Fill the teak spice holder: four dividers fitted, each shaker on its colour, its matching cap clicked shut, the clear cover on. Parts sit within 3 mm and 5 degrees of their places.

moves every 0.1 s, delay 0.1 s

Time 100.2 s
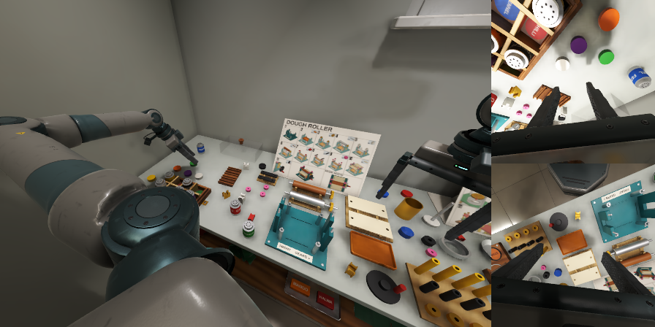C538 R603587312500600500442500581128e633532233 L435624420542588522452501588057e375545329 E555538

L492501565501476501500
L492501565501476500500
L492501564501476500500
L492502564501476501500
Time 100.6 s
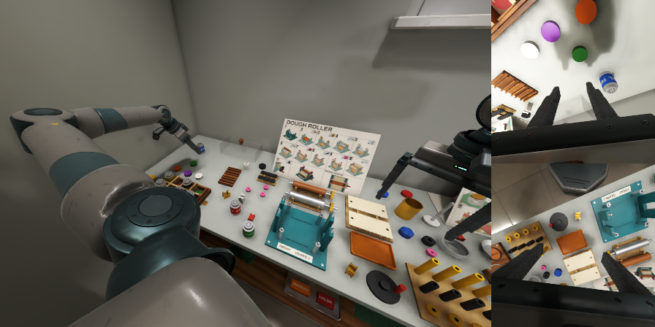C538 R603587311500600500442500581128e633532232 L433625442534588532431501572057e383546342 E555538

L492501560501477501500
L493502554501479501500
L494502544502483501500
L495504533502487501500
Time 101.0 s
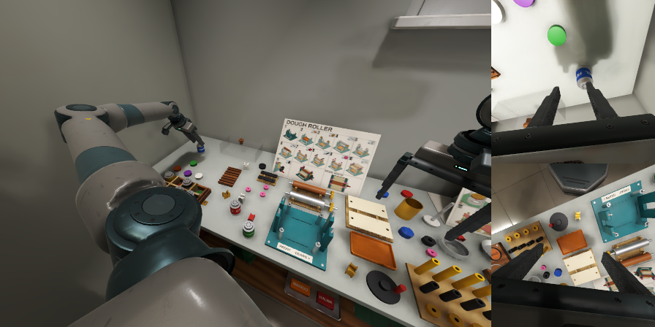C538 R603587311500600500442500581128e633532232 L431626462525588539415501552057e393548354 E555538

L496504521501492501500
L497503511
hold
hold
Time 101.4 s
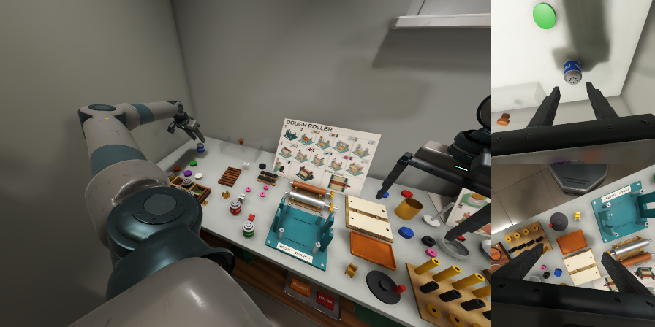C538 R603587311500600500442500581128e633532232 L429628471520588542409500542057e399550360 E555538

L500498499
hold
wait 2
L500506499
L500514499
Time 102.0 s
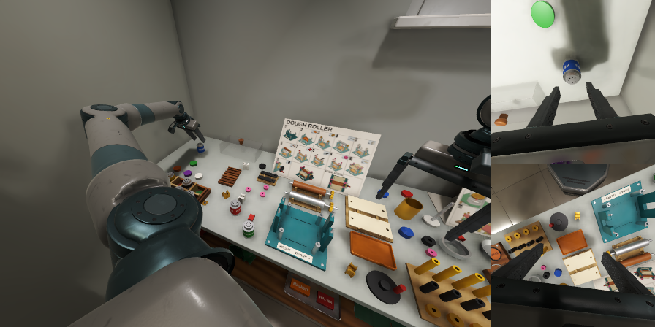C538 R603587311500600500442500581128e633532232 L429628472519588543409500542057e400550361 E555538

L500522499
L499524498
L499521498
L499516498
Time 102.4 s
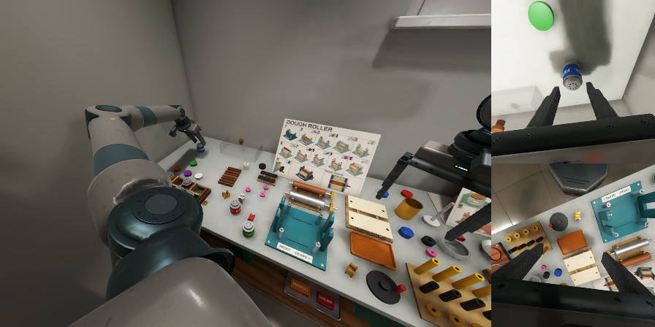C538 R603587311500600500442500581128e633532232 L429634472520588543409500542057e401551362 E555538

L500509499
hold
hold
L499499498
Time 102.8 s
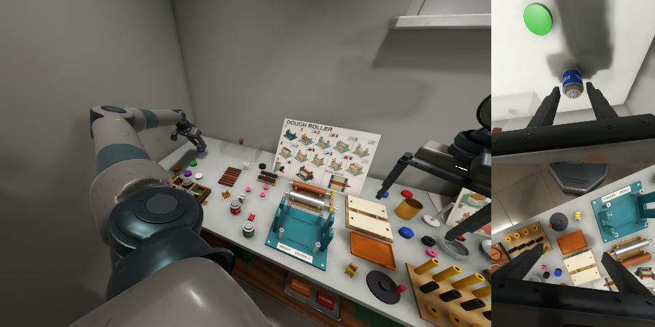C538 R603587311500600500442500581128e633532232 L429639472520588543409500542057e402552363 E555538

hold
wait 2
L500498498500500499460
L500498498500500499460
L500498499500500500460
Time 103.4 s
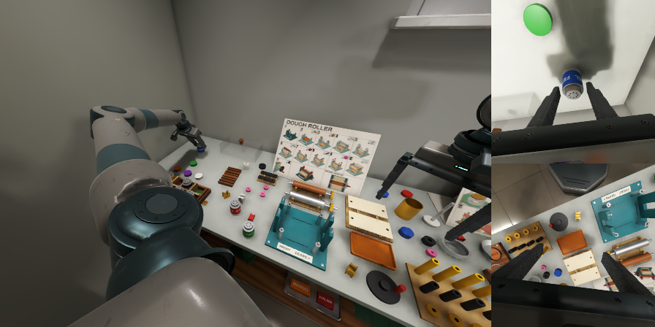C538 R603587311500600500442500581128e633532232 L429639472520588543409500542052e402552363 E555538

L500498499500500500490
L501496499501500500490
L500485498501500500490
L500471498
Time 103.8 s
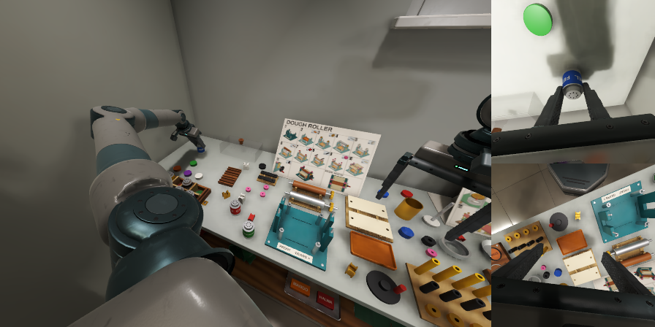C538 R603587311500600500442500581128e633532232 L429639472520588543409500542042e402552363 E555538

L500455496500505500500
L501447491500512500500e490498491
L499448477500518500500
L496456462500522500500
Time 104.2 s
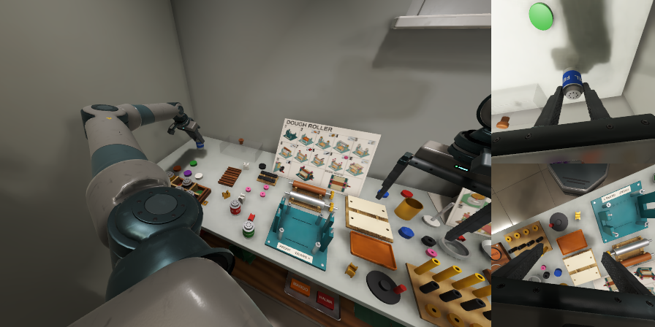C538 R603587311500600500442500581128e633532232 L429627471522588542411500546042e399550360 E555538

L493470448500523499500
L491482439500524499500
L490491434499525499500
L491496432499525499500
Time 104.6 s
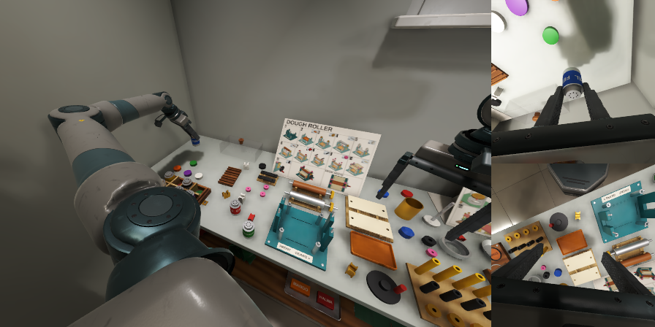C538 R603587311500600500442500581128e633532232 L428616457531588536425499566042e389547349 E555538

L491498431499525499500
L491500431499525500500
L490499431499525500500
L490499430499525500500
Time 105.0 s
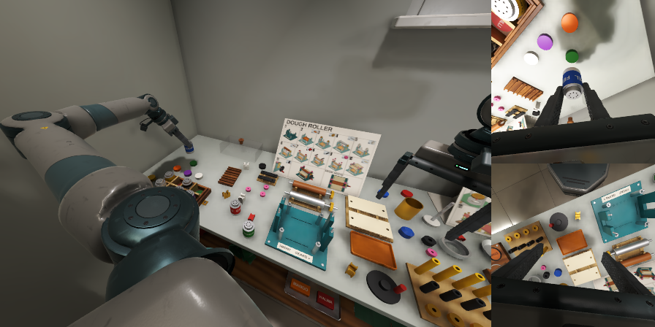C538 R603587311500600500442500581128e633532232 L425615436540588526446500584042e379546335 E555538

L489499431499524499500
L489500431499524499500
L489500431499524499500
L489500431499525500500
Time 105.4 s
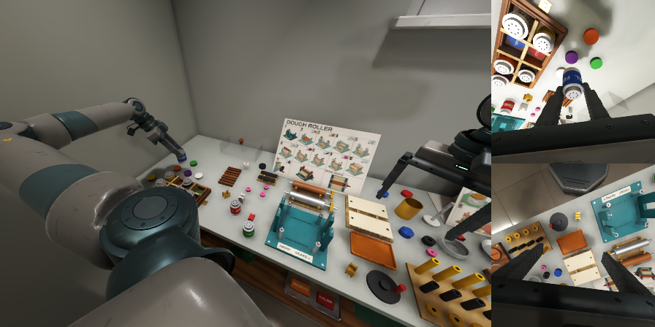C538 R603587311500600500442500581128e633532232 L421615414545588514471500596042e372547322 E555538

L489501431499525500500
L489503433499524500500
L490509441499522499500
L491515451499519499500
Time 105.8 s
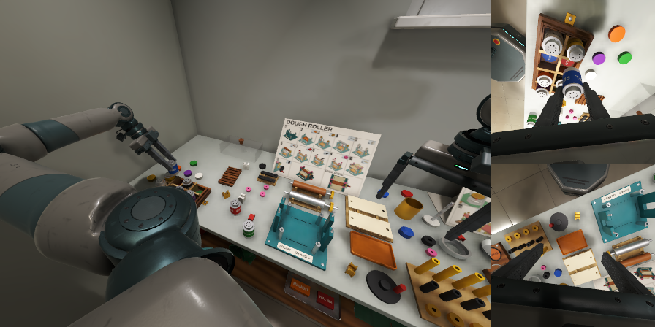C538 R603587312500600500442500581128e633532233 L418616392547588501498500600042e367548309 E555538

L494520468499514500500
L497522483
L499516493
L500508497500501500500
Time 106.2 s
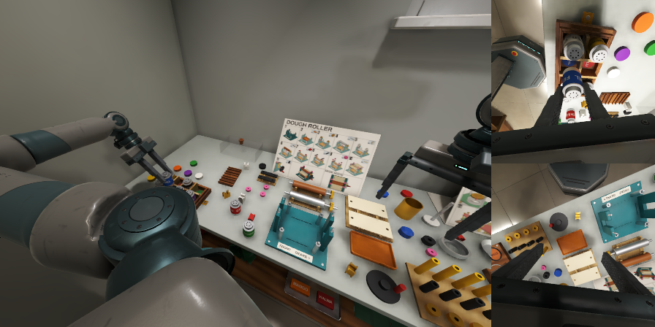C538 R603587312500600500442500581128e633532233 L416622380547588492516501599042e366551303 E555538

hold
hold
hold
hold
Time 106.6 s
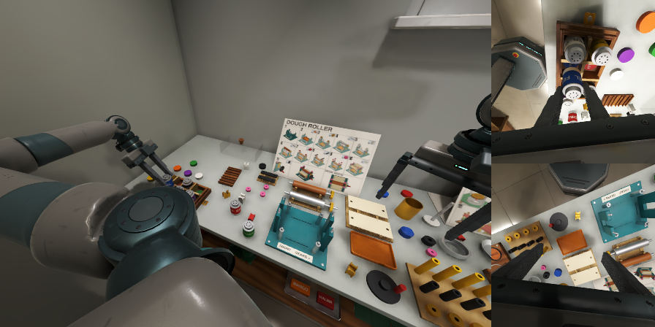C538 R603587312500600500442500581128e633532233 L416624380547588491517501599042e366551303 E555538

L499501499501500500500
L499503499
L499506499
L499510499
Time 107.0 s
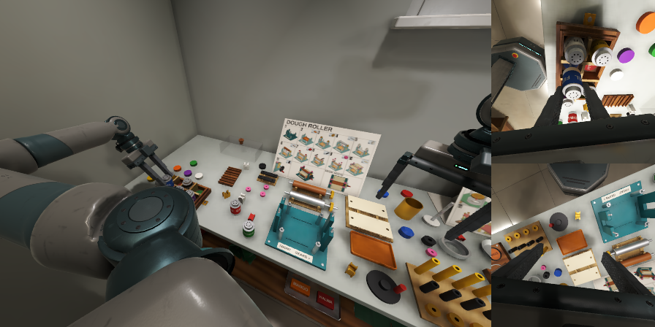C538 R603587312500600500442500581128e633532233 L415625380547588492517500599042e365552303 E555538

L499515499
L500520499
L500521499
L500521498
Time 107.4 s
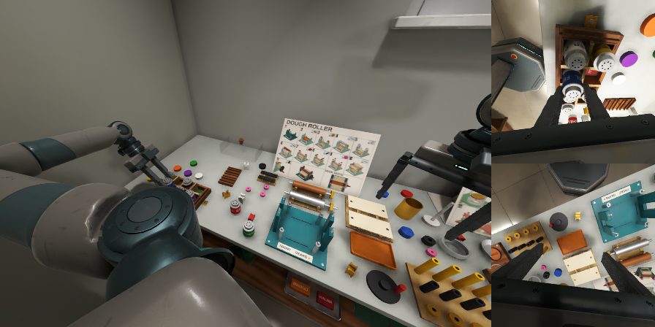C538 R603587312500600500442500581128e633532233 L415630380547588492517500599042e366554303 E555538

L499517499
L500512499
hold
L500502498
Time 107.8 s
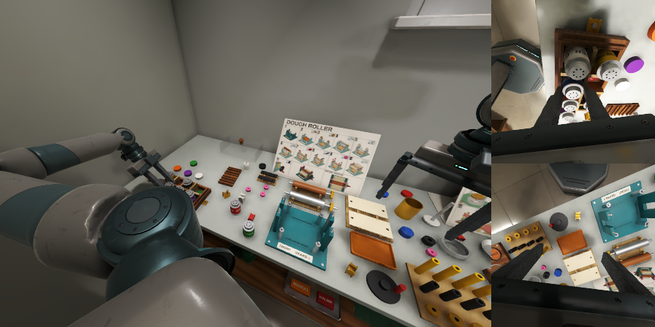C538 R603587312500600500442500581128e633532233 L415636380547588492517500599042e366556304 E555538

hold
hold
R500499499500500500460 L500500499500500500515
R499499499500500500460
R499499499500500500460
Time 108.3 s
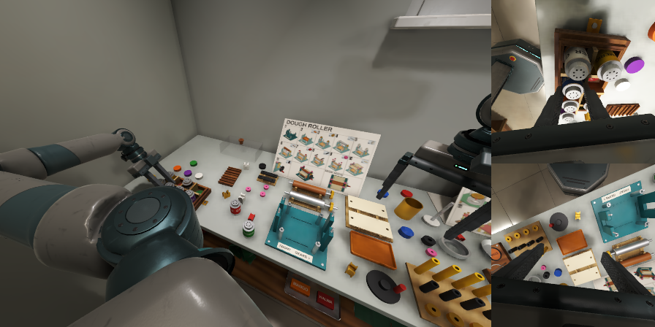C538 R603587312500600500442500581110e633532233 L415636380547588492517500599044e366557304 E555538

R499499499500500500470
R500499498
hold
R500502492 L500492498
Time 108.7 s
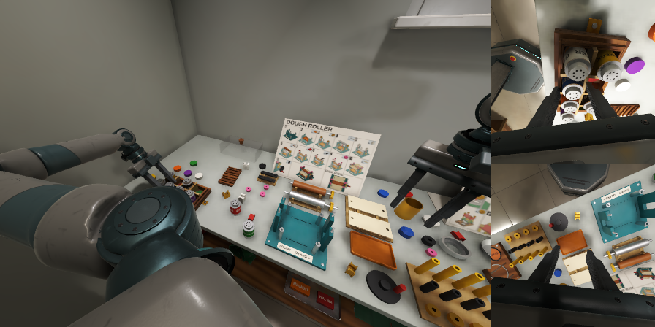C538 R603587312500600500442500581058e632532233 L415637380547588492517500599057e366557304 E555538

R499506481500499500500 L500480498e499495497
R499510466 L508468497e499490497
R499514454500498500500 L522462496500499501500e500486500
R499517445500498500500 L538462494500497502500
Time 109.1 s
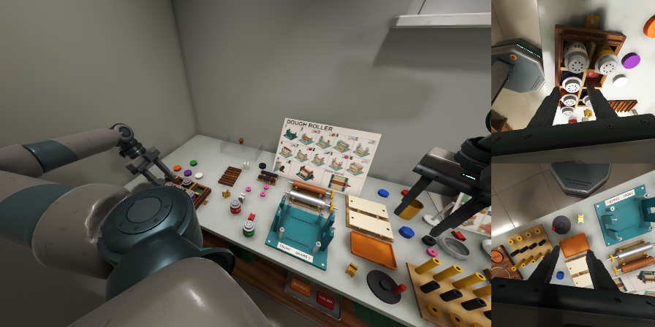C538 R603589305500600500441500581058e635533229 L417630379546588492516500599057e366555303 E555538

R498521440500497500500 L550466493500496503500
R498522437 L558471492500496503500
R497521436500497501500 L561473491500496504500
R497521435 L562475491500496503500
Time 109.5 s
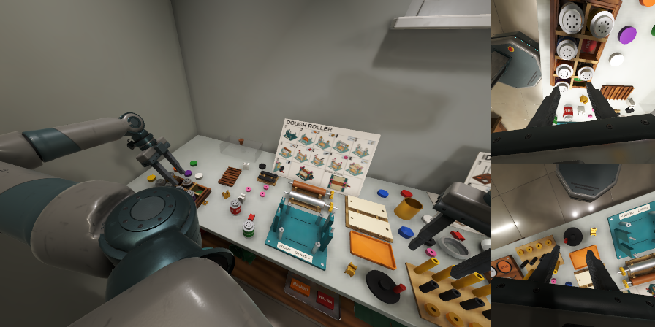C538 R603596287501600500439500579058e641537214 L433620378543590494512500599057e366549305 E555538

R498521435499497501500 L563475491501496503500
R498522436 L563475490501495503500
R498521438499497500500e507513446 L563475490500495503500e515488537
R498519443e504510449 L563475491500495503500e518492543
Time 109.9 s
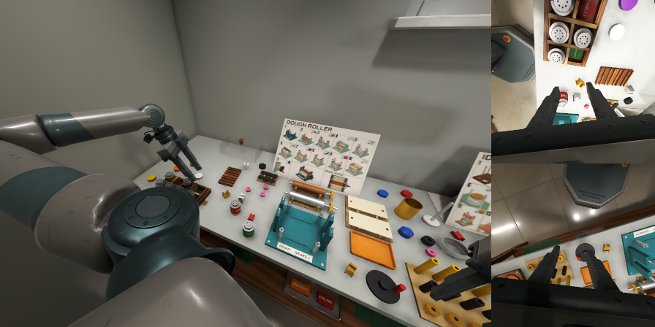C538 R602603266500600500437500577058e646543196 L453612376539592497507500600057e369542314 E555538

R497516450 L563476491500496503500
R498512463499499501500 L562476491500496503500
R499507477 L563476491500496503500
L563476491500495503500
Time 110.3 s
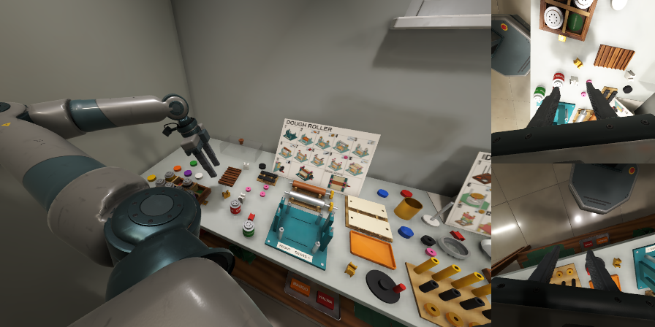C538 R601608251500600500435500576058e647546181 L474604374535594499502500600057e376539329 E555538

L563475491500495503500
R499500498500500500500 L562475491500495503500
L562475490500496503500
L562476490500496503500
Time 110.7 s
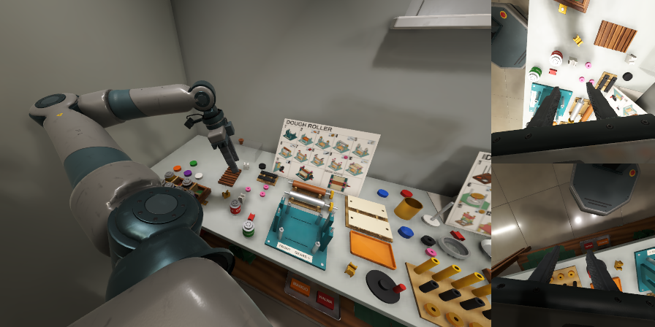C538 R601609250500600500435500576058e647547178 L494596371531595501496500600057e389540349 E555538

R500499499 L560477490500496503500
L555478491500496503500
L548480493501496502500
L536485494
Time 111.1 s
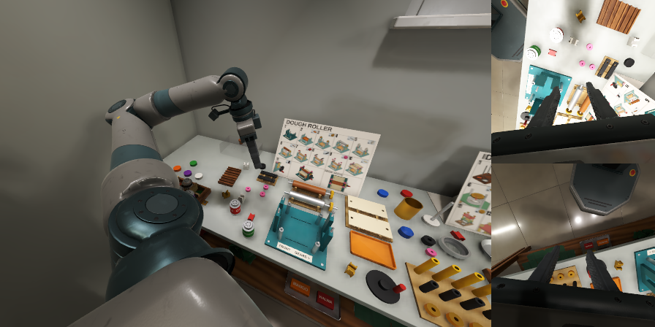C538 R601609250500600500435500576058e647547178 L513589369527596502492500600057e412550370 E555538

hold
L508495497
L502497498500500500500
hold
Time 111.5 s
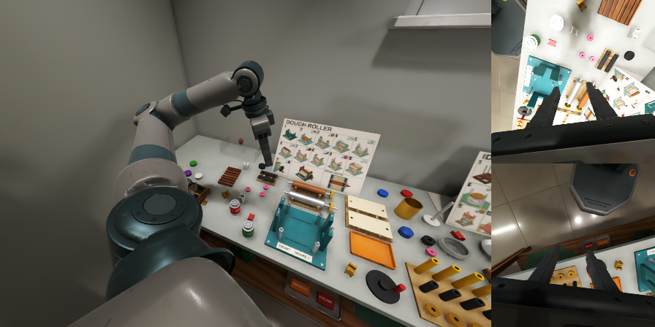C538 R601609250500600500435500576058e646547178 L520586368526596503490499599057e426555378 E555538

hold
hold
hold
R500499498
R500499497
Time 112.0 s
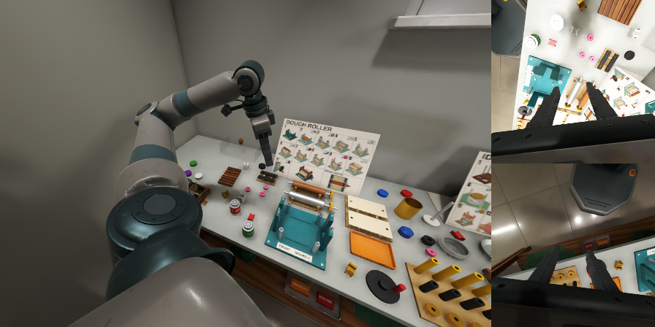C538 R601609250500600500435500576058e647547178 L520586368526596503490500600057e426555378 E555538

hold
hold
hold
hold
B500500504
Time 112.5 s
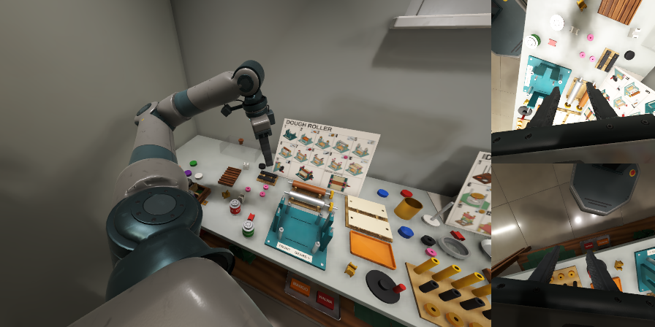C538 R601609249500600500435500576058e647547178 L520586368526596503490500600057e426555378 E555538

B500500512
R499499499 B500500520
B500500528
B500500536
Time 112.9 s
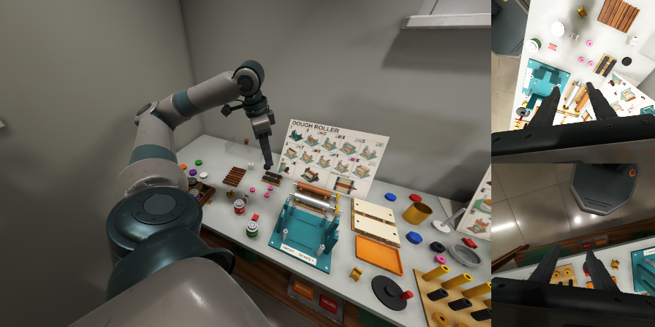C538 R601609249500600500435500576058e646547176 L520586368526597503490500600057e428555379 E555538

B499500544
B499499551
B500499557
B500500562
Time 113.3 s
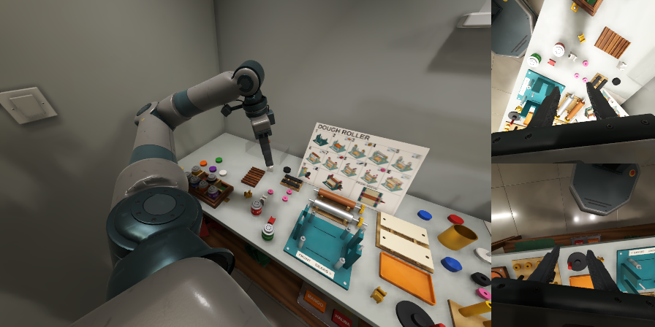C538 R601609249500600500435500576058e646547174 L520586368526596503490500600057e430555380 E555538

B500500568
B499500573
B499499576
B500499578
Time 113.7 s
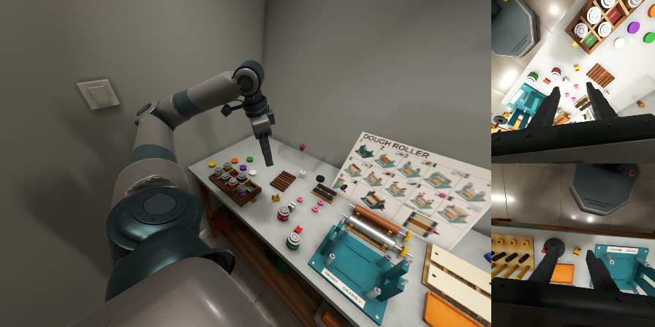C538 R601609249500600500435500576058e645547173 L520586368526597503490500600057e431555380 E555538

B500499581
B499500582
B499500582
B500500582
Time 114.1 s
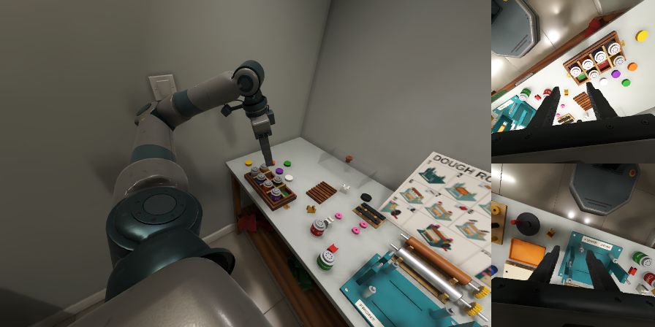C538 R601609249500600500435500576058e645547173 L520586368526596503490500600057e431555380 E555538

B500499580
B500499577
B499500574
B499500571
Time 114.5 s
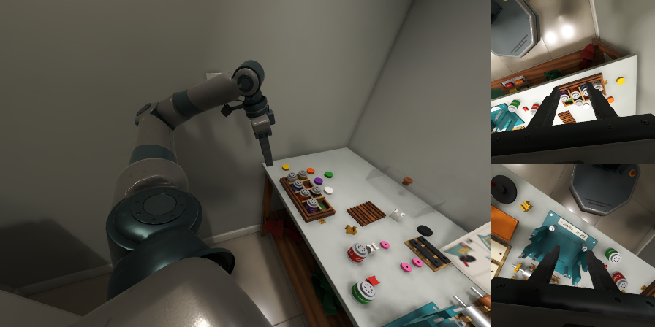C538 R601609249500600500435500576058e645547173 L520586368526596503490500600057e431555380 E555538

B500500566
B500500560
B500500554
B500499547
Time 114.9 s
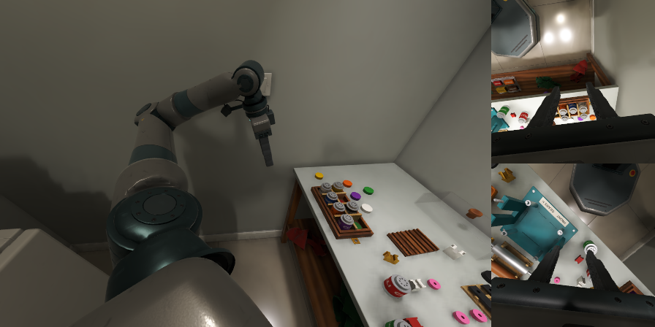C538 R601609249500600500435500576058e646547175 L520586368526596503490500600057e429555379 E555538

B500499540
B499500532
B499500524
B500500516
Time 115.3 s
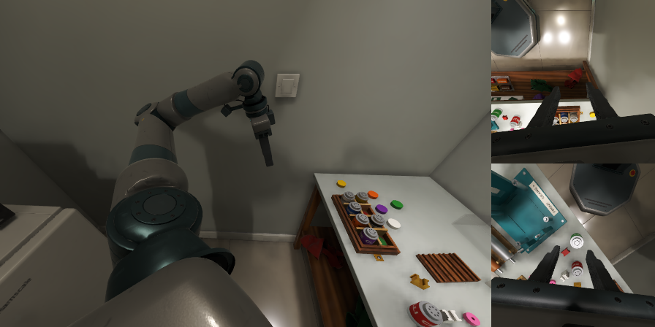C538 R601609249500600500435500576058e646547176 L520586368526596503490500600057e428555379 E555538

B500500508
hold
hold
hold
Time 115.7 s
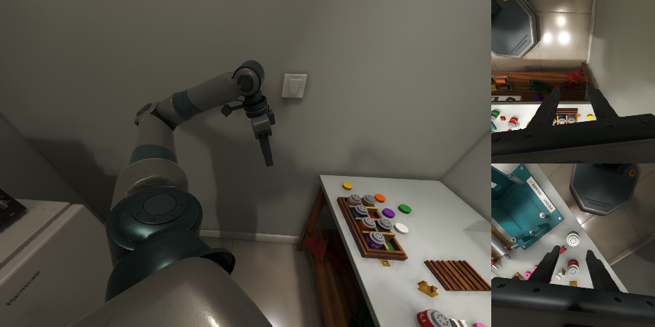C538 R601609249500600500435500576058e647547178 L520586368526596503490500600057e426555378 E555538

hold
hold
E491500
E471499
E442499
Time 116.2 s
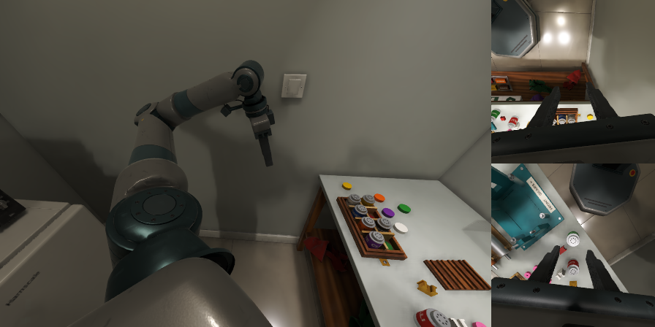C538 R601609250500600500434500576058e647547179 L519586368526596503489500599057e425555378 E554538

E411498
E383497
E361496
E346496
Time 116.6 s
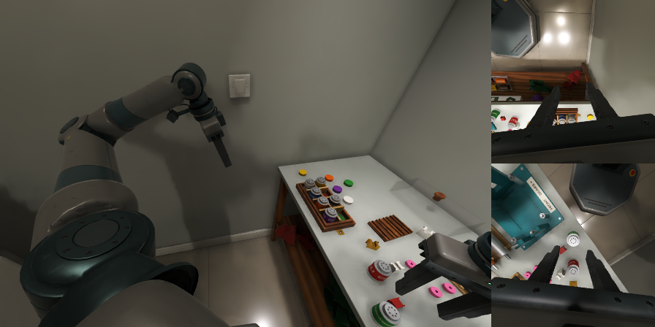C538 R589609281500600500414500550058e655547229 L474586366524596511458500591057e381555345 E535538

E340496
E341496
E352496
E370497
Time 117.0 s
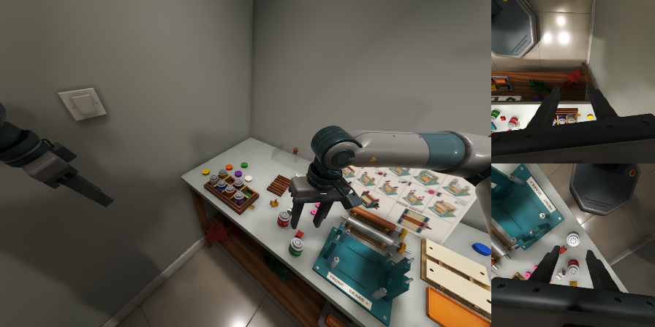C537 R537609325500600500401500485058e622547326 L394587318511596524410500544057e335556244 E496537

E396498
E427498
hold
hold
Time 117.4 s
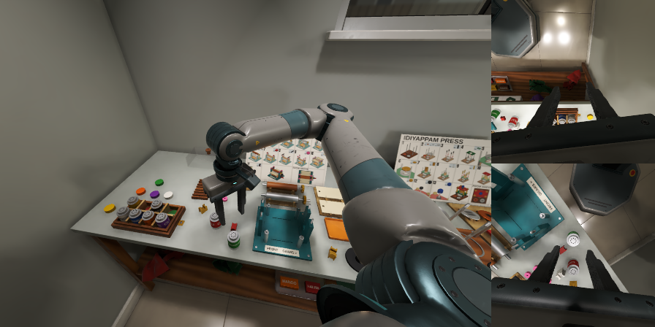C536 R487610330500600500421500439058e561547372 L364587256498596526400500495057e349556162 E468536

hold
hold
hold
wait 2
R501509500
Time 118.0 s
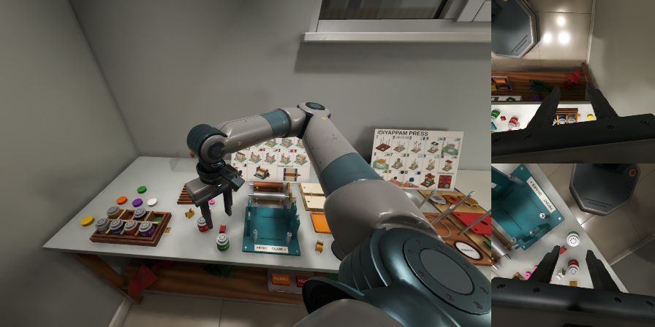C536 R481610329500600500425500434058e552547375 L363587247497596526401500489057e353556153 E464536

R501520500
R502534499
R502542499
R502549499
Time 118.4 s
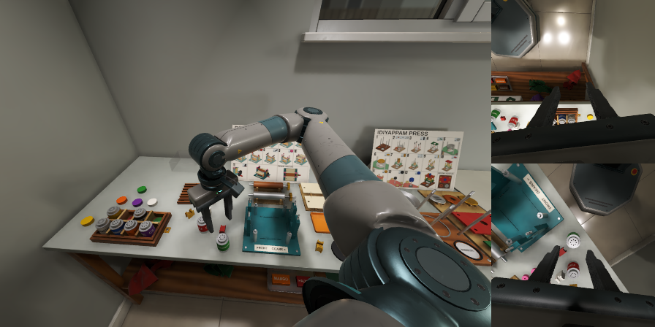C536 R481617329500600500425500434058e552551375 L363587247497596526401500489057e353556153 E464536

R501551499e500533499
R501548499e499530498
R501542499e500525498
R502533499
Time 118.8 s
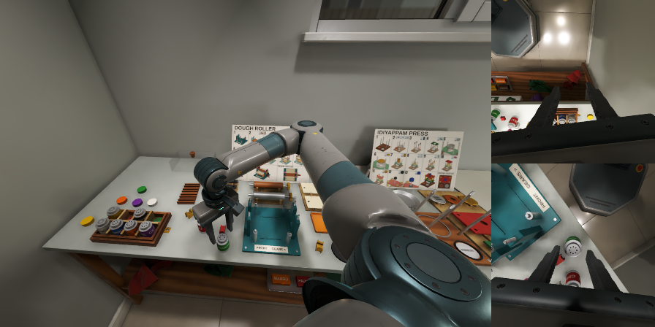C536 R481633329501600500425500434058e551562375 L363587247497596526401500489057e353556153 E464536

R502524499
R501514500
hold
hold
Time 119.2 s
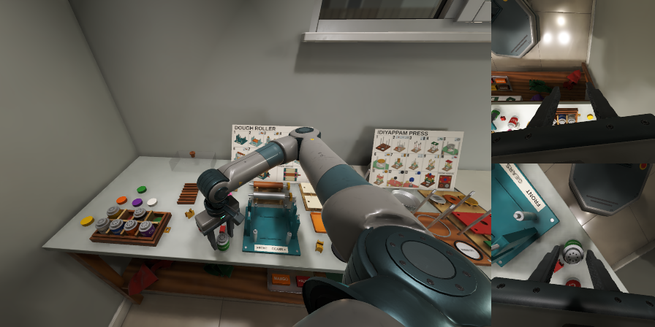C536 R481641329500600500425500434058e552567374 L363587247497596526401500489057e353556153 E464536

hold
hold
R501499499500500500460
R501499499500500500460
R501499500500500500460
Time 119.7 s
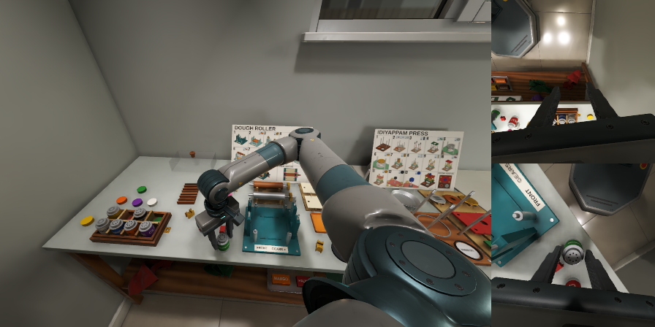C536 R481641329500600500425500434043e552568374 L363587247497596526401500489057e353556153 E464536

R501499500500500500490
R501492500500500500490
R501479500500500500490
R500463500
R497449501
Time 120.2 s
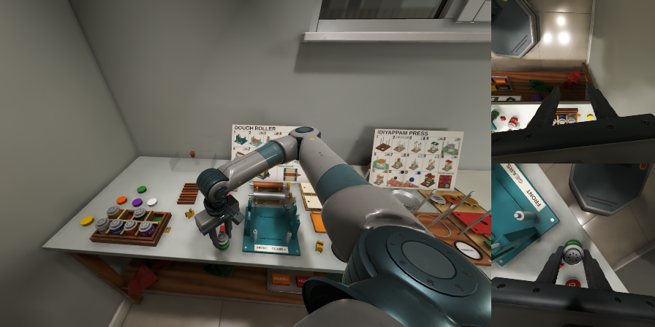C536 R481639328500600500425500434043e552567374 L363587247497596526401500489057e353556153 E464536

R487446504
R470452510
R454465516e463476500
R442479520
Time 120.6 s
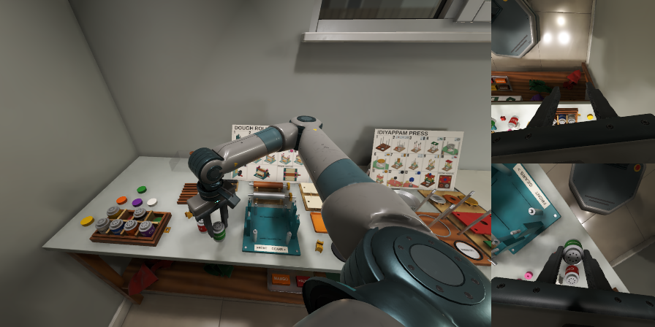C536 R476623330500600500425500434043e548557375 L363587247497596526401500489057e353556153 E464536

R436489522
R435495522
R434498523
R434499523
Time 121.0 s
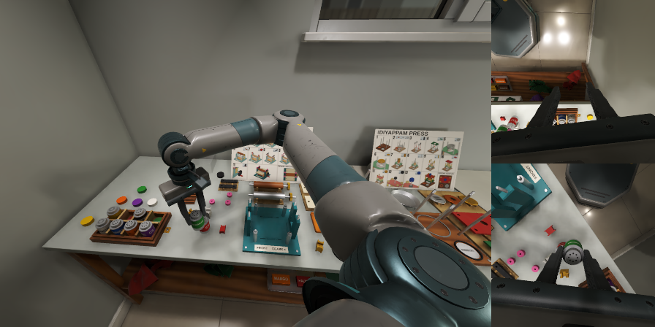C536 R457618337502600499425500434043e532553374 L363587247497597526401500489057e353556153 E464536

R433500523
R433500523
R434500523
R435501523
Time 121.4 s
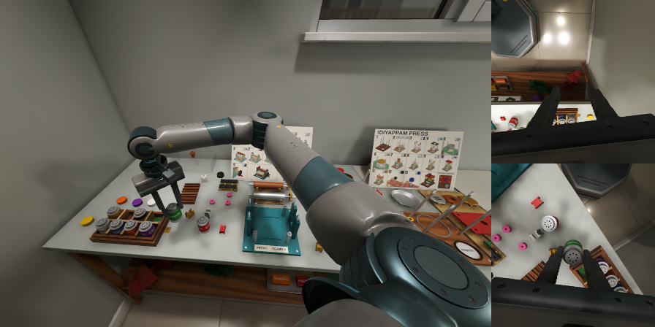C536 R435618344502600499425500434043e515553370 L363587247497597526401500489057e353556153 E464536

R441506521
R451513517
R465519513
R481523508
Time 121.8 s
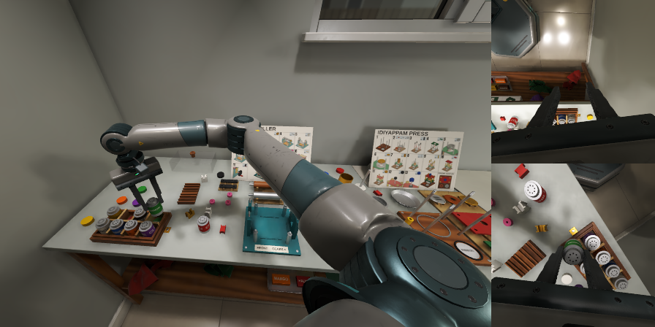C536 R415619351501600499425500434043e499554363 L363587247497597526401500489057e354556153 E464536

R493521504
hold
hold
R501501499
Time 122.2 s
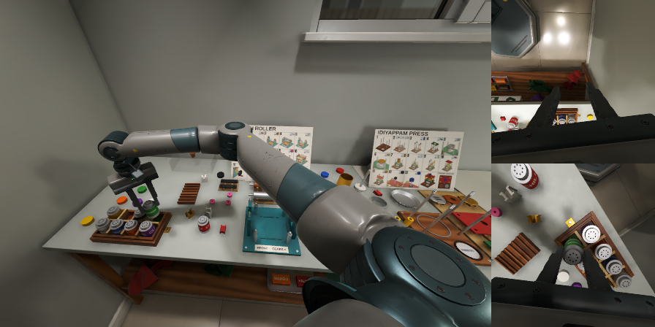C536 R410626353501600500425500434043e494558361 L363587247497596526401500489057e353556153 E464536

hold
hold
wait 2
R502501500
R502503501
